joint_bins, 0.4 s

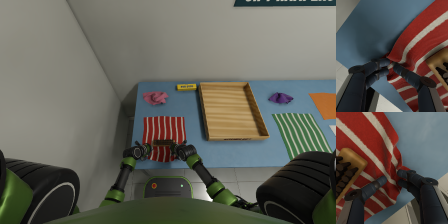R joints -30 -18 90 19 -35 151, 325 -55 16, -1 -1 -100, -67 -74 2, 21, tips 0 -19 144, 12 19 145, -12 19 145. L joints -9 -23 93 34 -42 124, 320 143 14, -1 2 -100, 70 -72 -2, 7, tips 0 11 141, 12 -12 143, -12 -13 143. Torso joints 810. Base. Head 0 60. Camera 97 0 999, 50 0 -87, 0 -100 0

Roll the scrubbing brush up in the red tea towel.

127 129 128 127 128 129 76 128 126 129 128 130 129 128 129 129 127 129 127 127 128 129 72 128 137 131 128 121 130 128 121 130 128 128 128 128 128 128
